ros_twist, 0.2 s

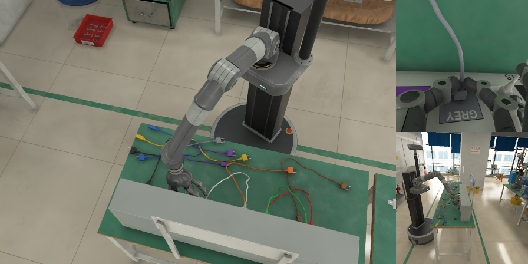R 751 85 861, 20 33 -92, -53 83 18, 3, tips 0 -15 174, 30 95 176, 0 11 178, -30 96 176. Base. Camera 1091 555 2471, -35 -35 -87, -64 77 -5

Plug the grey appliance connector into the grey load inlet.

twist: {linear: {x: -0.072, y: -0.040, z: 0.003}, angular: {x: -0.01, y: 0.01, z: -0.11}}
gripper: {position: 0.000}
thumb: {thumb_x: 0.000, thumb_y: 0.000, thumb_z: 0.000}
index: {index_x: 0.000, index_y: 0.000, index_z: 0.000}
middle: {middle_x: 0.000, middle_y: 0.000, middle_z: 0.000}
ring: {ring_x: 0.000, ring_y: 0.000, ring_z: 0.000}
cmd_vel: {linear: {x: 0.002, y: 0.000}, angular: {z: 0.01}}
